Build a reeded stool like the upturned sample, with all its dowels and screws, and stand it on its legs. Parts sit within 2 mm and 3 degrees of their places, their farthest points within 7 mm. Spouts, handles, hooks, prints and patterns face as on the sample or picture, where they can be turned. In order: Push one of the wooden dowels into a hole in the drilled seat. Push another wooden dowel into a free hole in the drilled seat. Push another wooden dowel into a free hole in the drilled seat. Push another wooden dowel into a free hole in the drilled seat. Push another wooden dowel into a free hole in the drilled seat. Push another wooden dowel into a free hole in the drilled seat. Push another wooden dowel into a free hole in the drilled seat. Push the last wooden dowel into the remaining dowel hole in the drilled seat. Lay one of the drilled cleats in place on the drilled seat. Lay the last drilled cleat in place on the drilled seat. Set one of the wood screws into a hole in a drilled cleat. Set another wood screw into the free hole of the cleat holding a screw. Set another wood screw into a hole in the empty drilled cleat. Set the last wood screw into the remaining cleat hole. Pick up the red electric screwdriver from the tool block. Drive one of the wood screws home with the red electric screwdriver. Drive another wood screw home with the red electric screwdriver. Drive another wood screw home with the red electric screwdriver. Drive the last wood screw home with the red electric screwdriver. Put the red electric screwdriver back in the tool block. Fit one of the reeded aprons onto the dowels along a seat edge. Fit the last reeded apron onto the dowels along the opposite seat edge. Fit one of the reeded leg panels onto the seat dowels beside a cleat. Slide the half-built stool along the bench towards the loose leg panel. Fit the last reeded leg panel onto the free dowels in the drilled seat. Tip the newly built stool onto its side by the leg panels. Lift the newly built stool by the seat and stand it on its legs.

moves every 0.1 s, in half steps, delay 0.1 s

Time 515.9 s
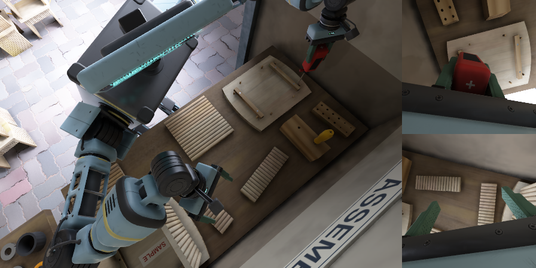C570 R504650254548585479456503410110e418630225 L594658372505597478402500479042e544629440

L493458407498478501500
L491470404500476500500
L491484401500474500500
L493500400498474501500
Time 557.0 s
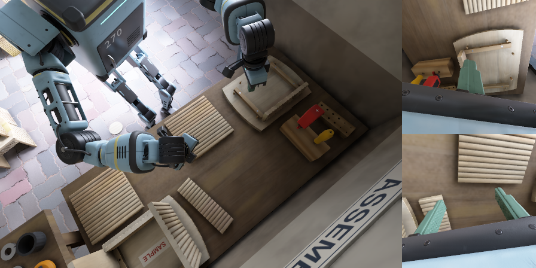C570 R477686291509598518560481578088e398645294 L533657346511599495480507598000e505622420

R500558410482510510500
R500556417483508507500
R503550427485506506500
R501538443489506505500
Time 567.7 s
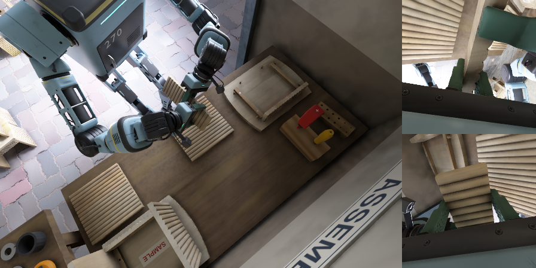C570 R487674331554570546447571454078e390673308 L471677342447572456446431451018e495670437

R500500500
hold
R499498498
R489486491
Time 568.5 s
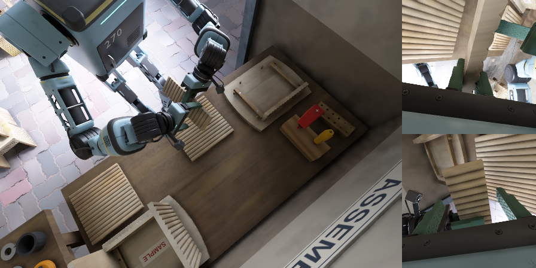C570 R480665325554571546446571454092e386669303 L471677342447573456446431451018e495670437

R476468480 L541514517499514488500
R489486491 L563522527498522484500
R498496497 L576528532499526481500
L580528534498528480500
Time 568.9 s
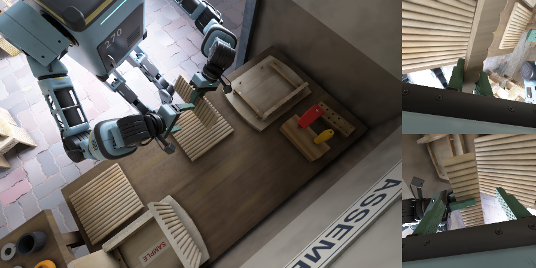C570 R477661323554571546446571454092e385667301 L483682347449578463433437461018e500666439

R500500500 L579524535498530477500
L574520536498530477500
L571516535499530478500
L569516535499530478500
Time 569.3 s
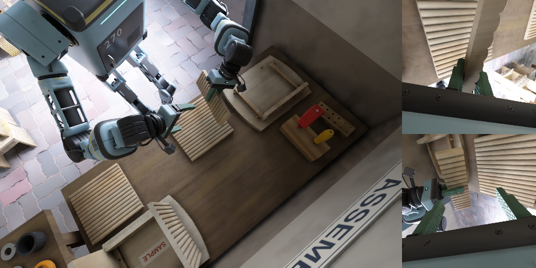C570 R477661322554571546446571454092e385666301 L500687355455585473416449479018e505661442

L569514535498532480500
L565512537498532480500
L564510538499530478500
L562508540499530478500
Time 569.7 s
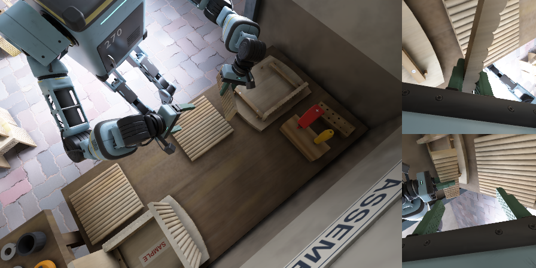C570 R477661323554571546446571454092e385666301 L515690363463591481407463501018e509655444

L562508542501532480500
L558508545499532481500
L558510547499532481500
L557508550500532483500
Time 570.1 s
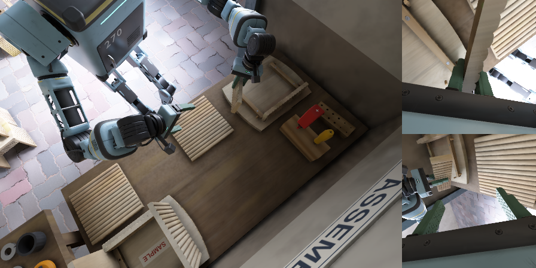C570 R477661322554571546446571454092e385666301 L528692372473595488406476524018e512652449

L557508553502534482500
L555510554502534482500
L553512558500532483500
L554512562500532483500
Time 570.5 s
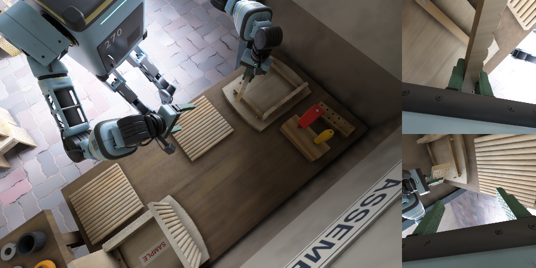C570 R477661322554571546446571454092e385667301 L540694384483598494413488547018e515650456

L553514565501534484500e513488550
L551514569502534486500
L549514570502532486500
L546516568502530486500
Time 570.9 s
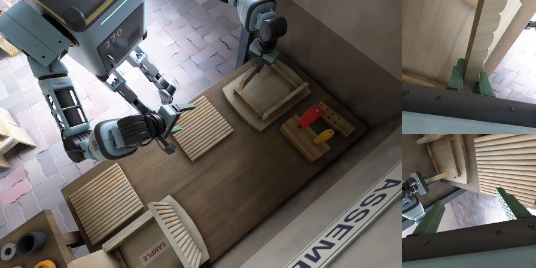C570 R477661322554571546446571454092e385667301 L552698399493600499427496568018e517648467

L541516562502526489500
L532512549501520492500
L523508536501516494500
L511504519
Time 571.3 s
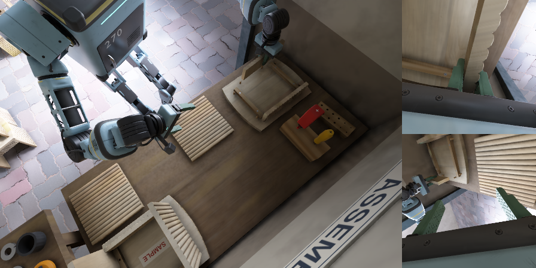C570 R477661323554571546446571454092e385667301 L559701410499600500439499579018e517648475

hold
L500498500
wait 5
L500496500
hold
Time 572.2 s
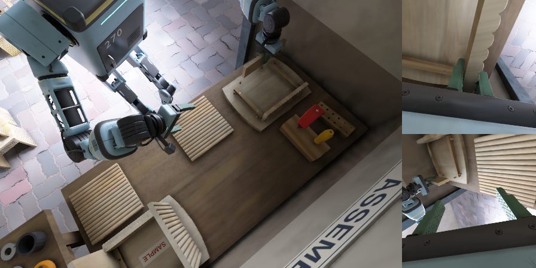C570 R477661323554571546446571454092e385667301 L559701411499600500439499580018e517648475

L500498500
hold
L491502494
L479504483
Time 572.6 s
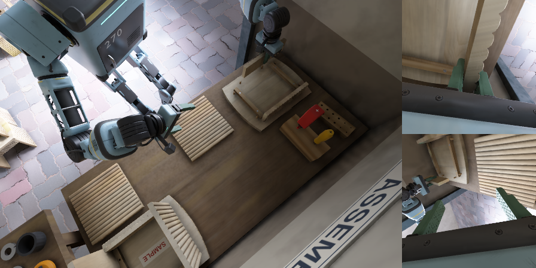C570 R477661323554571546446571454092e385667301 L559701410499600500439500579018e517648475

L463508472500502500500
L453512465
L457518467498502501500
L469520477
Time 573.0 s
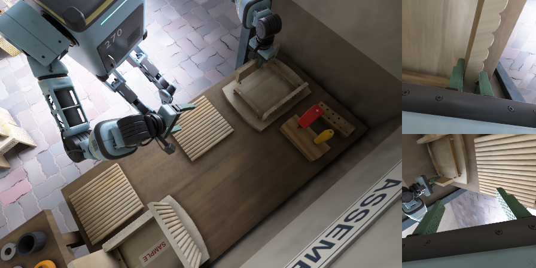C570 R477661322554571546446571454092e385667301 L550704404499600500440500580018e516651473

L484518487
L494518495
L500516500
L500514500
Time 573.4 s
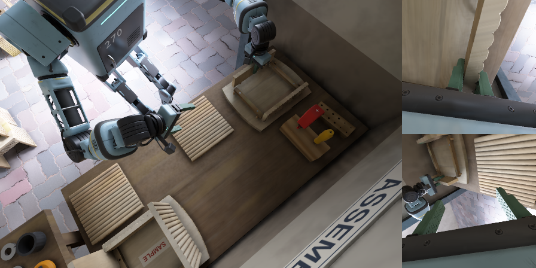C570 R477661323554571546446571454092e385667301 L548708402499600499440500580018e515653472

L500510500
hold
hold
hold
L501510502
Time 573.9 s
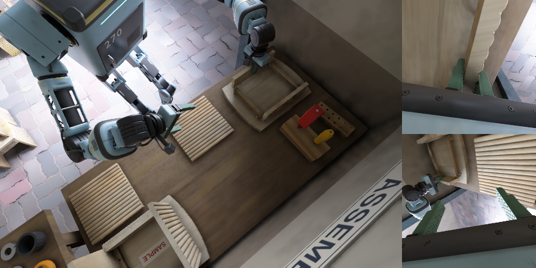C570 R476661323554571546446571454092e385667301 L548709402499600500441499580018e515653472

L503514500
hold
hold
L501500502
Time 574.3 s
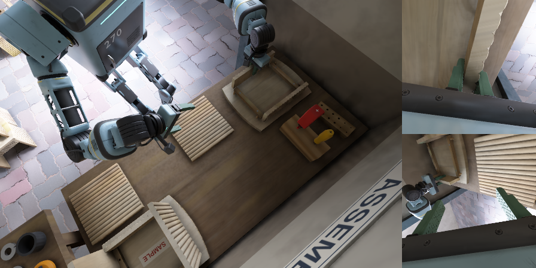C570 R476661323554571546446571454092e385667301 L548709402499600501441499580018e515654472

L501494502
L501492502
hold
hold
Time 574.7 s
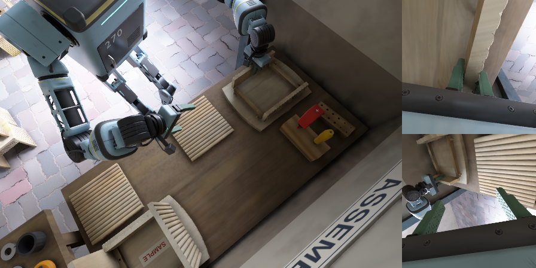C570 R477661322554571546446571454092e385667301 L548709402499600500441499581018e515654472

L502492499
L502492499498498501510
L502496499498498501508
hold
L502482499
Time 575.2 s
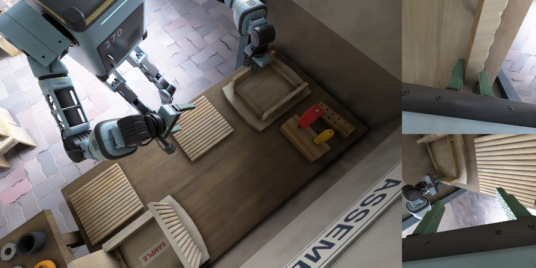C570 R477661323554571546446571454092e385667301 L548709402499600501441499581018e515653472

L500462500
L498452501
L497448500e509474506
L498454501
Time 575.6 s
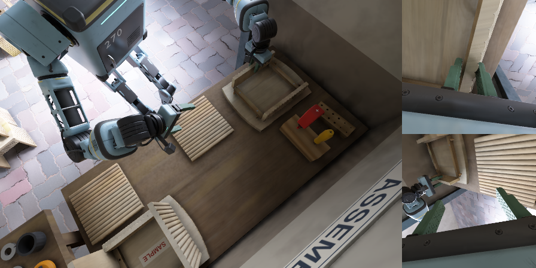C570 R477661323554571546446571454092e385667301 L548701402499600500440499580026e517649473

L500466500
L500484500
hold
hold
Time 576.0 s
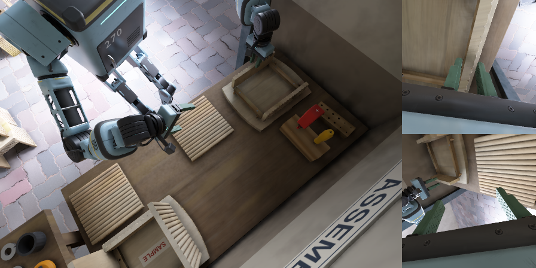C570 R477661323554571546446571454092e385667301 L548695402499600500440499580026e518647473

L500500500500500500475
hold
hold
hold
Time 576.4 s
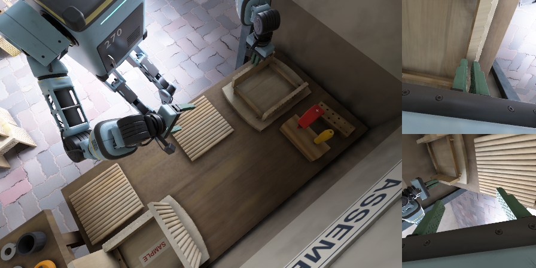C570 R477661323554571546446571454092e385667301 L548695402499600500440499580000e518647473

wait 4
L500502500
hold
hold
hold
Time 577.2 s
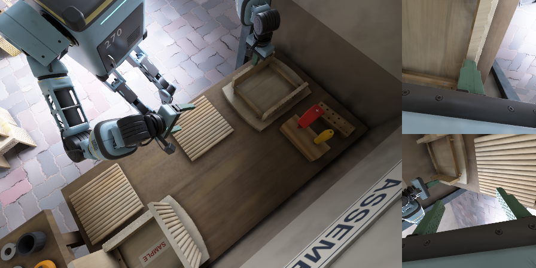C570 R477661323554571546446571454092e385666301 L548695402499600500440499580000e517647473

L500512500
L500524500
L500528500
L501534502
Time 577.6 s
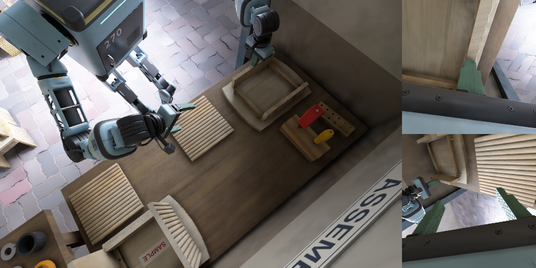C570 R476661323554571546446571454092e385666301 L548697402499600500440500580000e517648473

L501538502
L501540502
L501544502
L501548502
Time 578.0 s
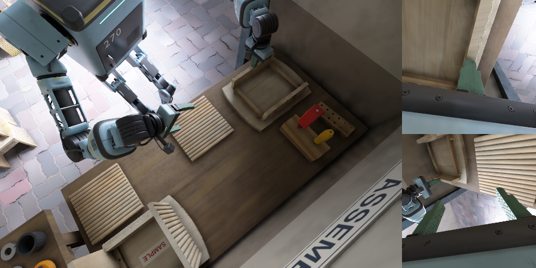C570 R476661323554571546446571454092e385666301 L548699402500600500440500580000e517649472

L501546502
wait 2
L501548502
L501552502
L501554502
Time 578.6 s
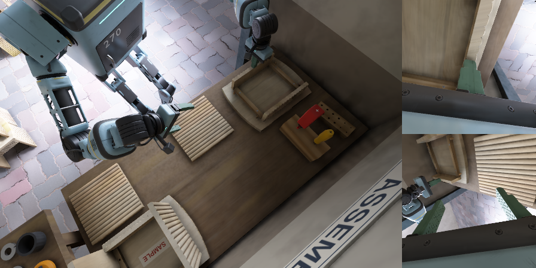C570 R476661323554571546446571454092e385667301 L548699402500600500440500580000e517649472

hold
hold
L501538502
L501522502
L500500500498500501500
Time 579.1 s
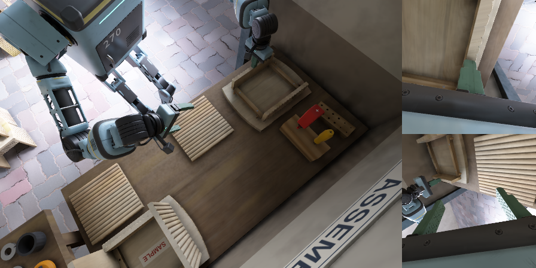C570 R476661323554571546446571454092e385667301 L548699402500600500440500580000e517649472

L500478500499500498500
L500466500
L498466501
L498484501
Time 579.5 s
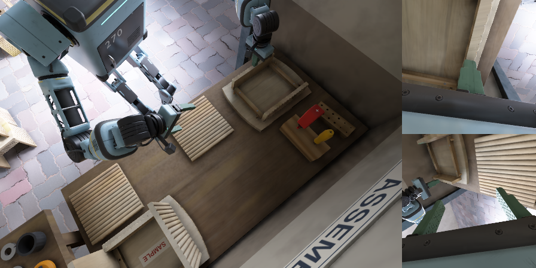C570 R477660323554571546446571454092e385666301 L548694402500600500440500580000e518647473

L500496500
hold
hold
B500500499
B499500492
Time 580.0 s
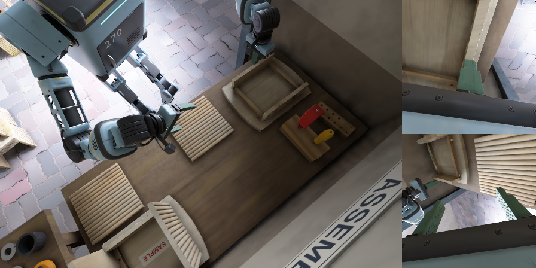C570 R477661323554571546446571454092e385666301 L548693402500600500440500580000e518647473

B496501477
B492502461
B490503447
B489504438
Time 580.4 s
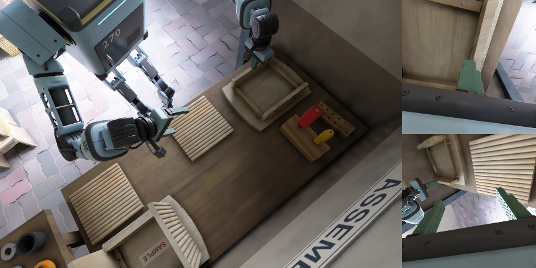C570 R466661317557571541443571459092e369666305 L544693391500600500447500585000e520647462

B488504432
B487504432
B488504436
B489503444
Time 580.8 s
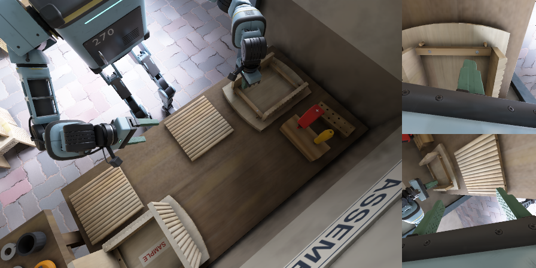C570 R439661309565571529435571471092e342666317 L530693366500600500465500594000e521647440

B492503455
B495502469
B498501486
hold
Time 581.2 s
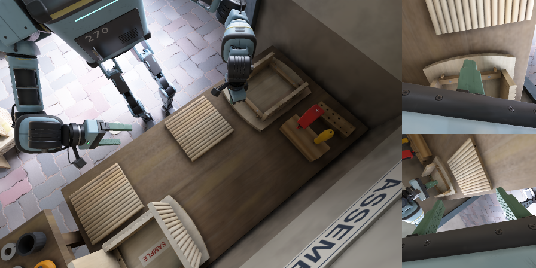C570 R422661307568571521432571479092e329666324 L519693352500600500477500597000e520647429

hold
hold
hold
R503506505491498501464 L495496496498492501540
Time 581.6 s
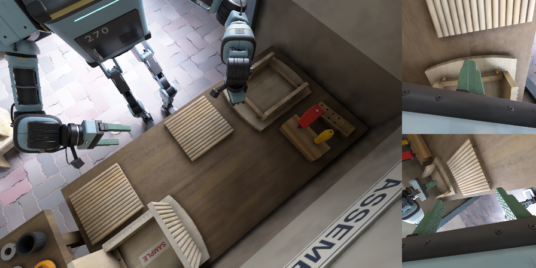C570 R423661307567571521432571479092e330666324 L520693352500600500477500597000e520647429

R508514511482494503500 L490490492497484502540
R513520518475490503500 L486486490494476502540
R517526520469488505500 L482484488494470502540
R518528519466488507500 L479484488492466503540
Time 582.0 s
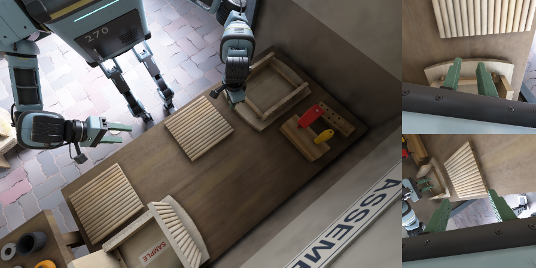C570 R425664310565575514432565465056e330667325 L517690350499600497463503593042e520647429

R518526519465488505500 L480484485492464503540
R519524516463486504500 L480486485492464503536
R520524515463488504500 L480488485492466503500
R521524512466488504500 L480490485492466503500
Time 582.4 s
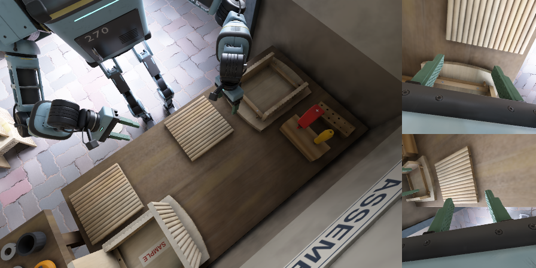C570 R429670314561579499434550443056e332668325 L513687347499600491440507580099e519649428

R521524512466488504500 L480490485493466505500
R520522511463488504500 L480492485493466505500
R520522511463488504500 L481494487492464503500
R520522508463488504500 L481496487491464504500
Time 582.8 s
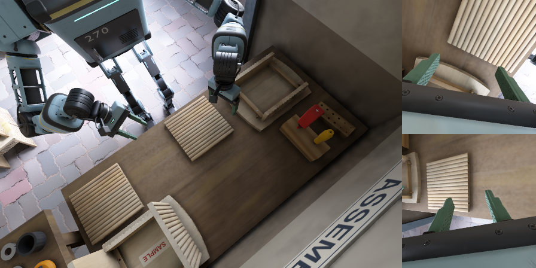C570 R433675316559579483439530426056e334669325 L508685344500599485421509561100e517651427

R520520508465488503500 L480498485491466504500
R519518509465488503500 L481498487492466503500
R519518509465488503500 L481500487494466502500
R517518510465486503500 L481502487492466503500
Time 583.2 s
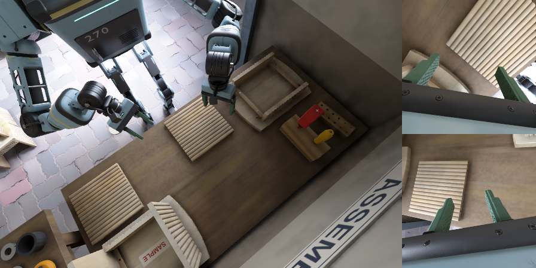C570 R438679318559574468446507416056e336671326 L504684341503598479408510537100e515654425

R516518508463486504500 L481504487492466503500
R514516510463488504500 L481506487492464503500
R514516512464488501500 L481506487492464503500e489510491
R512516514464488501500 L481508487492466503500
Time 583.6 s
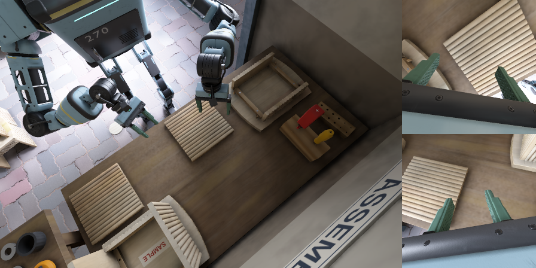C570 R441683320561565455455482413056e337672328 L499686338507596475401510511100e512657424

R509514516465488503500 L481510487492466503500
R507514517465486503500 L481514487493466505500
R505512518465486503500 L481514487492466503500
R503512522465488503500 L482516488492466503500
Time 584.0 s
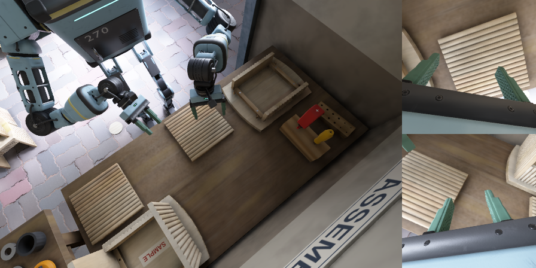C570 R443686324565552445464458417056e336675330 L495688335512595472402507484100e509661421

R503510525465488503500 L482518488492466503500
R500510527463486504500 L484518487492466503500
R497510527465486505500 L482520488492466503500
R493510532466486504500e492504503 L483520490492470503500
